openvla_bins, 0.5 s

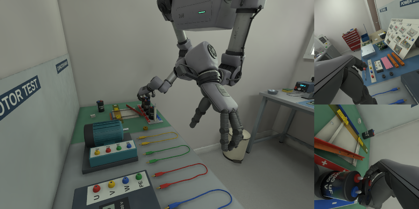R -100 -42 1178, 6 55 84, -99 -9 13, 44, tips 14 17 124, 23 76 125, 5 76 126, -12 43 56, -28 40 51. L 139 80 396, -18 94 27, -52 -33 79, 96, tips 15 12 123, 26 -105 124, 5 -106 125, -16 -106 122, -40 -102 103. Base. Camera 499, 2 -92 -39

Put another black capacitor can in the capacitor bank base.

128 129 128 128 128 128 128 126 103 133 129 142 130 128 142 132 128 128 128 128 128 128 128 128 128 128 128 128 255 128 128 128 128 128 128 128 128 128 128 128 128 128 128 128 128 128 128
